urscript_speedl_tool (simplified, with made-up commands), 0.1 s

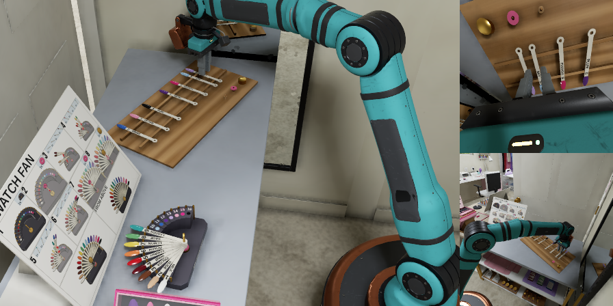R -51 905 1421, 0 100 0, -51 0 -86, 18. Camera 1729, 2 66 75, 100 -3 0

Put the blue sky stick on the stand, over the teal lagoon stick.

speedl(in_tool([0.000, 0.001, 0.000, 0.00, 0.00, 0.00]), a=5)
rq_move(214)
